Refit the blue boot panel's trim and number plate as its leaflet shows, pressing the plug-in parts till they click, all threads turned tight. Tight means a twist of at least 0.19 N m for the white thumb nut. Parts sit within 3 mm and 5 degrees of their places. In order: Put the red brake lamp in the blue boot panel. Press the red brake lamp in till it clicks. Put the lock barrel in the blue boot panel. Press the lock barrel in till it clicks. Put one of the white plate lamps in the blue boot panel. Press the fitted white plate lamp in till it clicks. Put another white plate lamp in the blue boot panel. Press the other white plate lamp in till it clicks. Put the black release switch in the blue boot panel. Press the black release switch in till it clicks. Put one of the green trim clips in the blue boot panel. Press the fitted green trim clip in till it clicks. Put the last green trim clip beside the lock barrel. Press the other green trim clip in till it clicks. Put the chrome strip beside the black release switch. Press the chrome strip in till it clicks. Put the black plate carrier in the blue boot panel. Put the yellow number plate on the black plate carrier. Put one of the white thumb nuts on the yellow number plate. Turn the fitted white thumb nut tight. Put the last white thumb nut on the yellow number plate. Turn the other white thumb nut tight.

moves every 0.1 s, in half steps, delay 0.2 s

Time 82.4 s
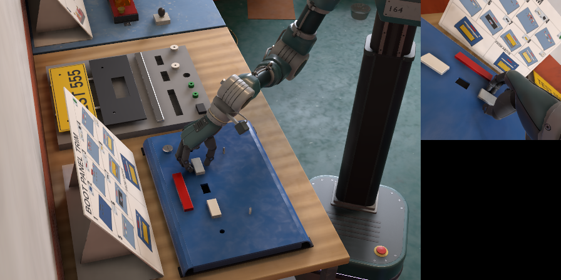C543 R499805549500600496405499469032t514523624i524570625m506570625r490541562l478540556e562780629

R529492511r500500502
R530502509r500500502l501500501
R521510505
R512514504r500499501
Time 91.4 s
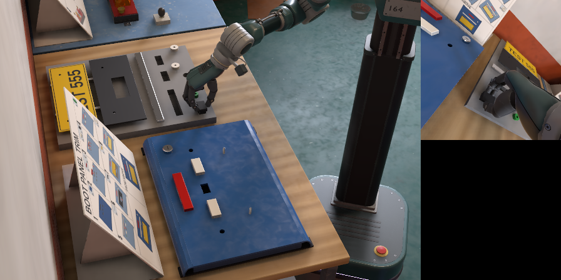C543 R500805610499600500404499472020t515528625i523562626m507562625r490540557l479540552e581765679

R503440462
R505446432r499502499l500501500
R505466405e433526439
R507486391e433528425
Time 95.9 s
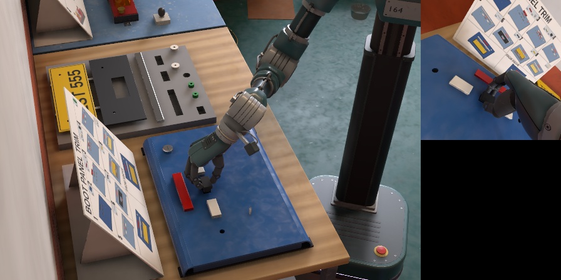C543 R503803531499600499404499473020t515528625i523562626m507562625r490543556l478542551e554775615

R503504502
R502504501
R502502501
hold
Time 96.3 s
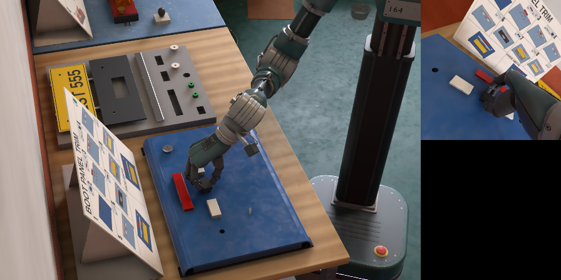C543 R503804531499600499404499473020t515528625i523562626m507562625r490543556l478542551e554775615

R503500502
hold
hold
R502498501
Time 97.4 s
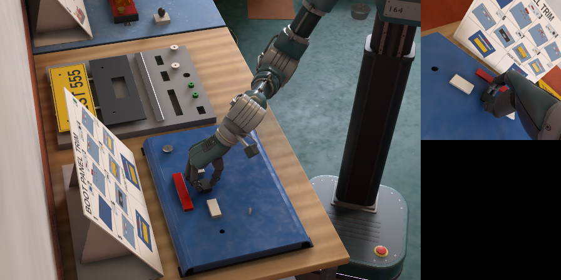C543 R503805531499600499404499473020t515528625i523562626m507562625r490543556l478542551e554776616

R503500502
hold
hold
hold
Rt500506498i500497499m500498499
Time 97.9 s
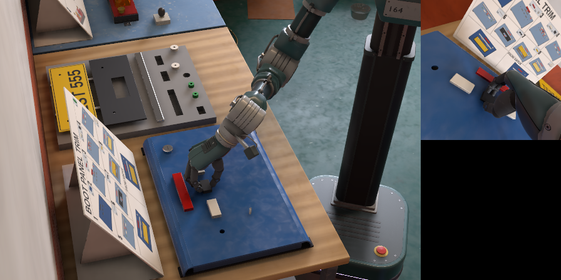C543 R503806531499600499404499473020t515528625i523562626m507563625r490543556l478542551e555776616

Rt501500500i500499500m500499500
Rt500499500i500501500m500501500
Rt500498500i500502500m500502500
Rt500498500i500502500m500502500
Rt500497500i500503500m500503500
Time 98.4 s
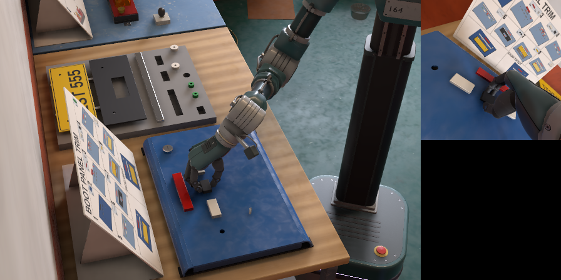C543 R503806531499600499404499473023t515526625i524564626m507564625r490543556l478542551e555776616

Rt500497500i500506500m500505500r500500503l501498502
Rt500498500r500499504l501498503
Rr500498507l501498506
hold
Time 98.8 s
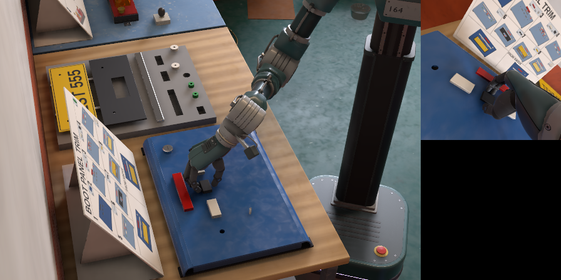C543 R503806531499600499404499473031t515523625i524570626m507569625r490542558l479540553e555776616

R502492501r500501503
R503480500r500500502l500500502
R510474503r500500502l500500502
R523480509
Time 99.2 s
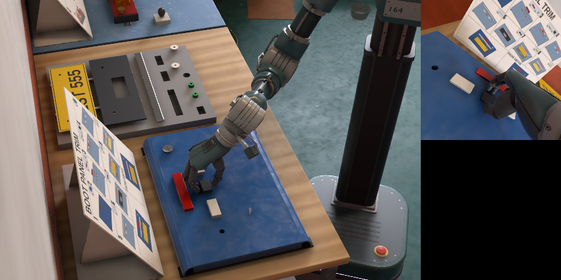C543 R503805531499600499404499473033t515523625i524571626m507570625r490541563l479539557e555776616

R531494512t500501500r500499501
R530504509r500499501
R523510506
R512514504
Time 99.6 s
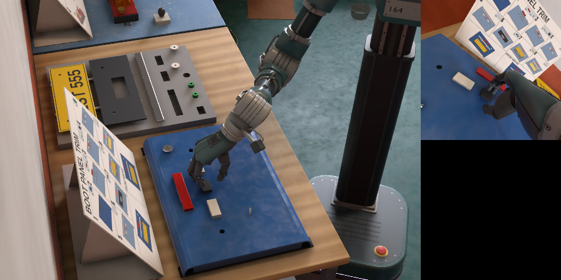C543 R508803533499600499404498473032t515523625i524571626m507570625r490540566l479539559e556777617

R505516504
R503520502
R503526502m500501500
R503532502
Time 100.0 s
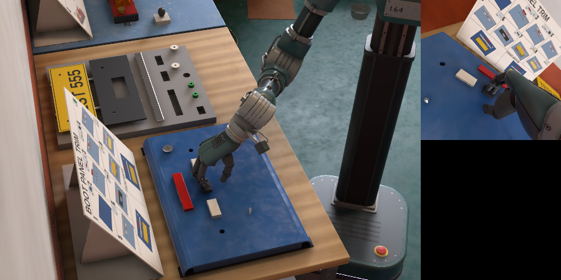C543 R509804533498600498404497473031t515524625i524570625m507569625r490540566l479539559e557777618

R505532504m499502501
hold
R506522505m500504502
R506504505
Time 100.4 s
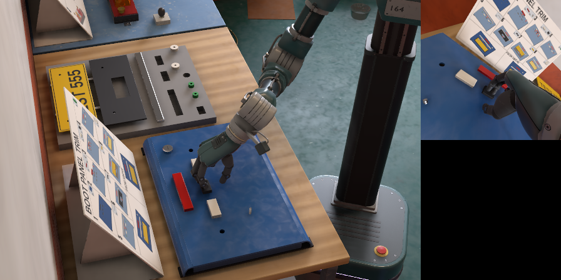C543 R508804532496600497404495473030t515524625i523569625m506568624r490540566l479539559e558777618

R505484504i501502501m500504502
R503462502e484490491
R502448501
R503456502i500499500m500499500
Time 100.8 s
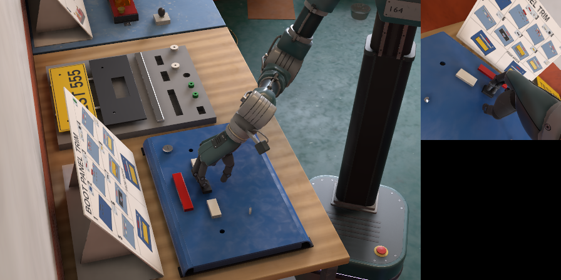C543 R509801533498600499404498473033t515523625i524571626m506572626r490540566l479539559e556777617

R503474502m500498499
hold
R502494501
hold
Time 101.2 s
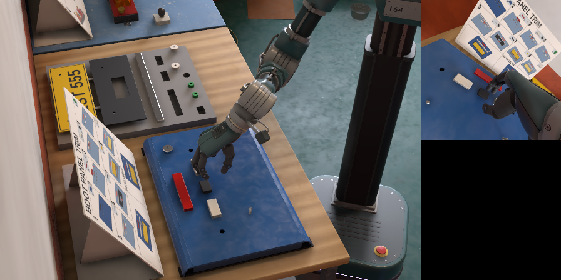C543 R509795533499600499404499473032t515524625i524570626m506571626r490540566l479539559e555776616

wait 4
Rt500499500i499502500m500499500
Rt500491502i498511502m499492496
Rt500479501i496523501m499481479
Rt501471499i494528499m500475460
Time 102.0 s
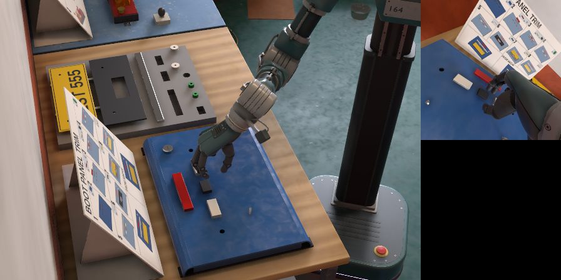C543 R509795533499600499404499473033t515523625i524572626m506570625r490540566l479539559e555776616

Rt500474497i494523496m501484459
Rt500484497i495512496m501496476
Rm501498491
Rm500499495
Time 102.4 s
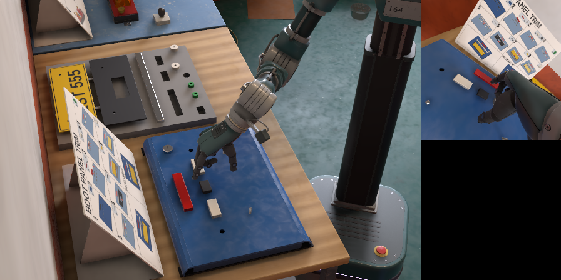C543 R509795533499600499404499473066t515492624i517602625m506544581r490540566l479539559e555776616

hold
Rt500506501i500499500
R502496511t500512501i500494500
R500492524t500514500i500490500
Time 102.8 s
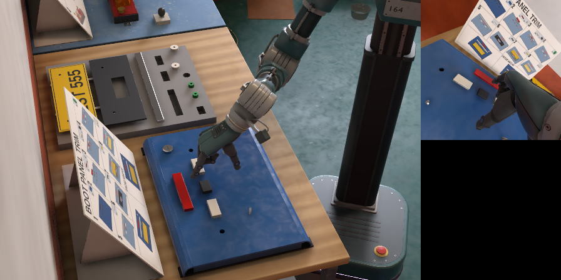C543 R509795533499600499404499473069t515488623i515601625m506543575r490540566l479539559e555776616

R496490544t500513495i500492499
R491492560t500512488i500491490
R488496578t501512484i500489483
R488498592t501510488i501490484
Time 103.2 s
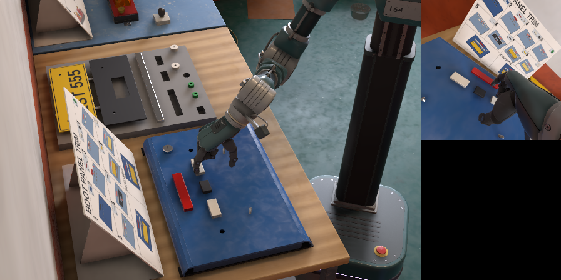C543 R508794539499600499404499473045t515506621i515589625m506543574r490540566l479539559e555776623

R488498602t501511493i501490491
R486498605t501510498i502490498e506490598
R484500607t500505498i501494498m500500499r500500499e509484600
R483500609t500497500i500499500m500501500r500501500
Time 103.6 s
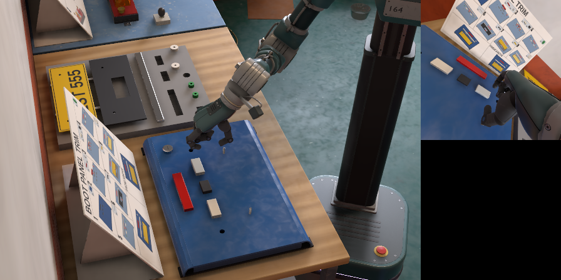C543 R506794557499600499404499473024t516520607i516574608m506543574r490540566l479539559e556776641

R485498610t500499500i500498500m500500501r500500501
R486498608m500500501r500500501
R486500608t500504500
R486500608503500500500t501506498i501494498m500500499r500500499l500500499
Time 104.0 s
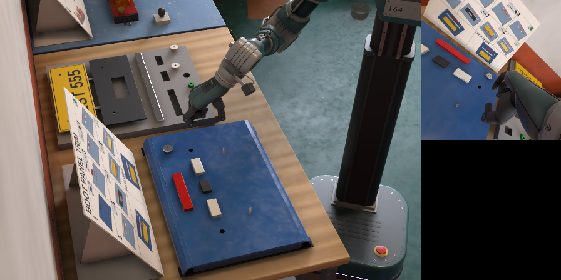C543 R503794576499600499404499472021t517521607i517571607m506544574r490540566l479539559e560773656

R486500608t500501500i500500501r500500499l501500500
R486498605t500502499i500498499
R486500605t500499501i500503501m500500501l500500501e543458573
R486504605500500500500i500502500r500500501
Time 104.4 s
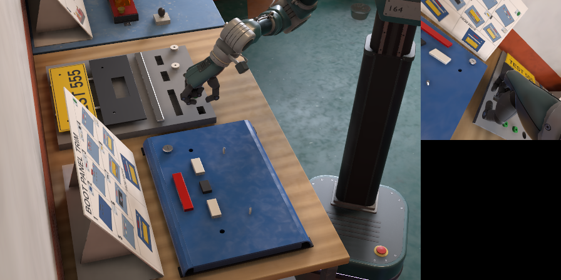C543 R500794598499600500404499472013t517526606i518566607m506543574r490540566l479539559e568767672

R487520597
R489536583
R493548557
R497552532
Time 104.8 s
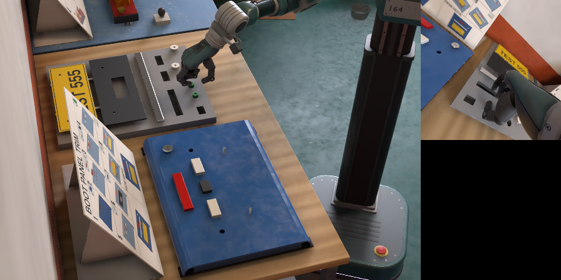C543 R497795619500600500404500472015t517526606i517569607m506543575r490540566l478539560e578759685

R500546510
R502534501
R501518498
hold
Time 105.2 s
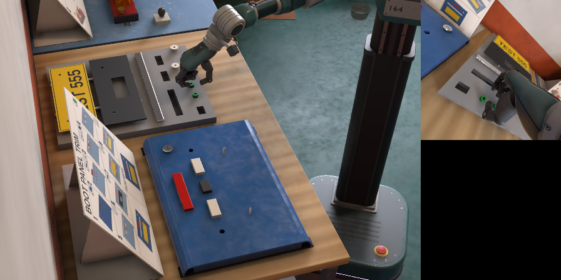C543 R496805627500600500404500472015t517526606i517569607m506543575r490540566l478539560e584758687

hold
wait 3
R501498496
hold
R501500496
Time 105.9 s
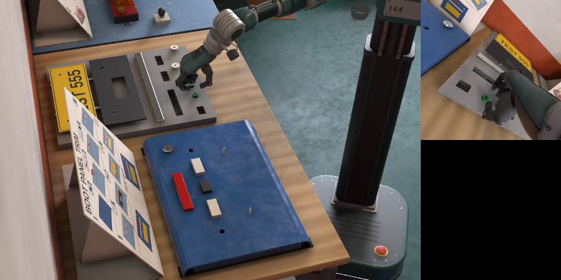C543 R495807627500600500404500472015t517526606i517569607m506543575r490540566l478539560e584759687

hold
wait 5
R501508498
R502518497
R504526498
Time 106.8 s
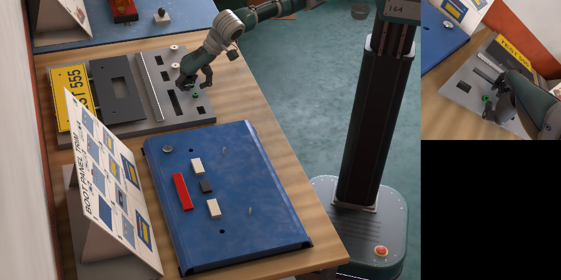C543 R495807627500600500404500472015t517526606i517569607m506543575r490540566l478539560e584759686

R504528498
R503524500
R501518498
R501510498
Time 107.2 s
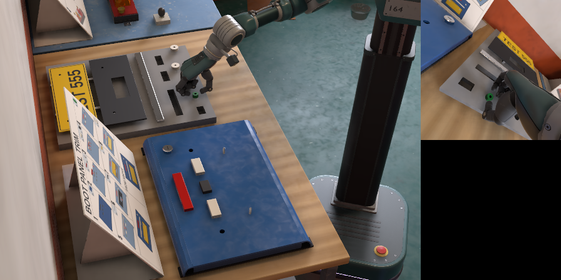C543 R496812627500600500404500472015t517526606i517569607m506543575r490540566l478539560e585761685

hold
hold
R501502498
hold
Ri499500501
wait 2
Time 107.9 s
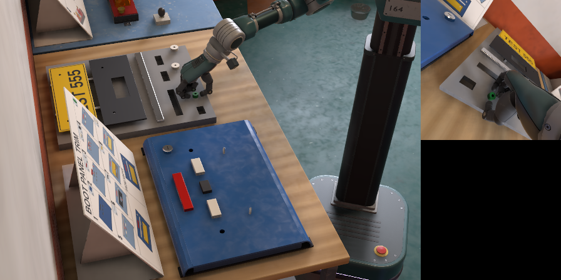C543 R495814627500600500404499472015t517525606i517568607m506543575r490540566l478539560e586761684

Rt500505500i500495501
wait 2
Ri501495500
Rt500501500i500495500
Rt500502500i500495500
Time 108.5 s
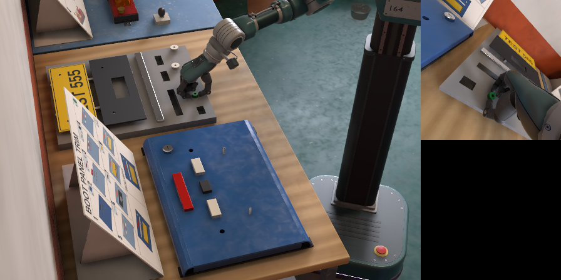C543 R495814627499600500404499472008t517530607i518564608m506543575r490540566l478539560e586761684

Rt500499500i500499500
Rt501501499i501498499m500500498r500500498l501500498
Rt501502498m500500497r500500497l501500497
Rt501504498i501496499m500500497r500500497
Ri500496499m500500497r500500497l501500497
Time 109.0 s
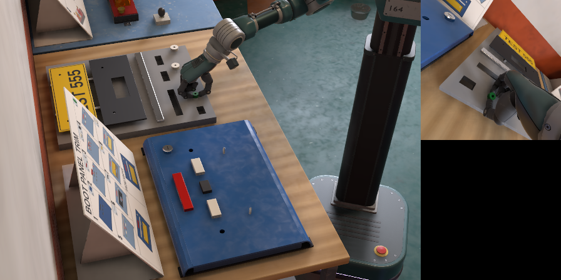C543 R495814627500600500404499472006t518531606i519561607m506543573r490540565l479539558e586761684

Rm500500497r500500497
Rm500500497r500500497l500500498
Rt499502499m500500497r500500497l500500498
R503494500m500500497
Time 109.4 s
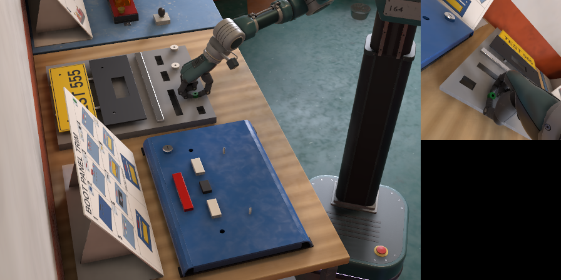C543 R496814626499600500404499472005t518532606i518561607m506543569r490540561l479539555e586761684

R503486500
R501474498m500501498r500501499l500501499
R500462497t500500499i501497499m500501499
R500446493m500500501r499502500l500501500
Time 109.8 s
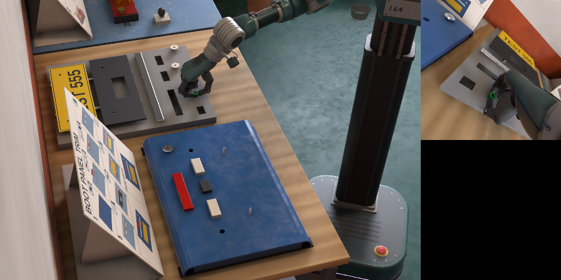C543 R496812627500600500404500472005t518532606i518561608m506544566r490540559l479540553e585761685

R504436481l500500501
R509442450t500501500m500500502r500501501
R513456418e451520469
R514476395e445532450
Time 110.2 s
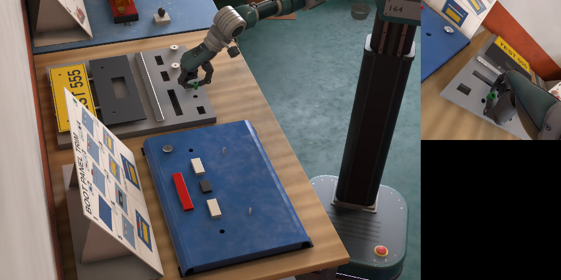C543 R496801623499600500404499472006t518532606i519560608m506544567r490542559l478540554e582760686

R516490386
R518498382
R519500381501502498500
R518500382i500497498
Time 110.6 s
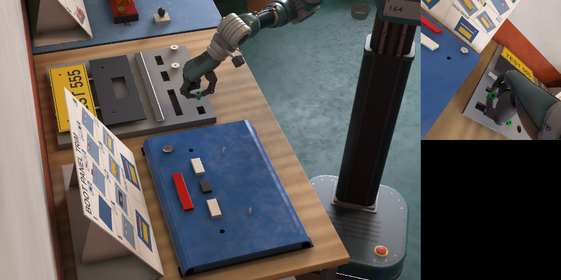C543 R499798601500600500404500472006t518532606i519561608m506544568r490542560l478540554e572767674

R518500382i500496498
R520500384500502500500t500503499i501495498m500500499r500500499
R520500384m500500498l500501499e464522403
R519498385r500500498e468516401
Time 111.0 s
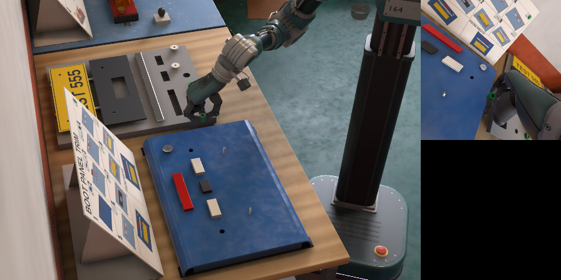C543 R502798578500600501403500474005t518532606i518560608m506544567r490542560l478540554e563774655

R519498385498502499500m500500498l500501499e475512398
R522498385i500495497
R522500385499504502500
R520500386t499502499i500496498m500500501r500500501
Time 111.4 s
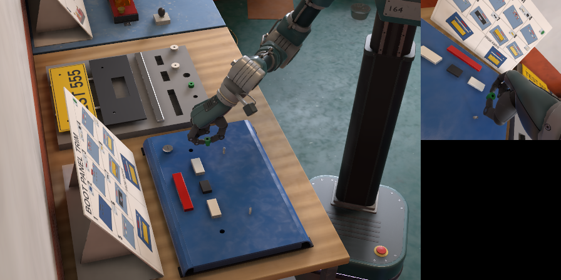C543 R505798557500600500403500475005t518532607i519560608m506544565r490542558l478541553e559777640

R520498386500502500500m500500502l501499501
R520496386r500500502
R520498386498502499500m500500502l501499501
R520498386
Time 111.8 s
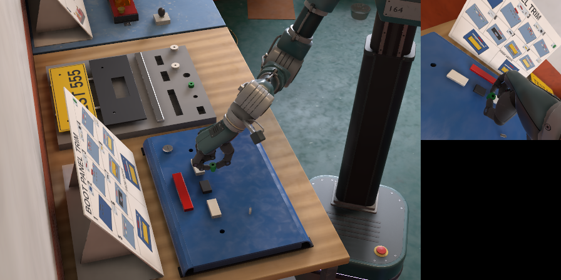C543 R509798531500600501403500478005t517532607i518560608m506544566r490542559l479540554e558776612

R521498389
R521498392499500502500t500502499
R520502401i501495498m500500499
R515518425t500503498i501495497r499500499l500501499
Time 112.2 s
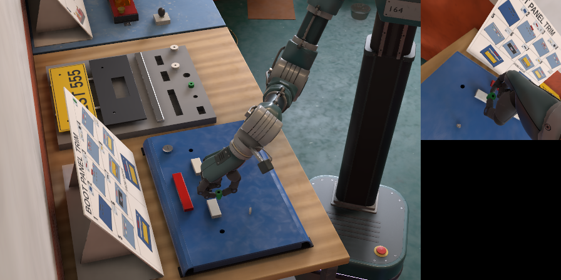C543 R512798508501600501402501479005t517532607i518560608m506544567r490542560l479540554e560771591

R511534451m500500498r499500498
R505538479r500501498
R504530495t500503499l500500499
Rt500502499
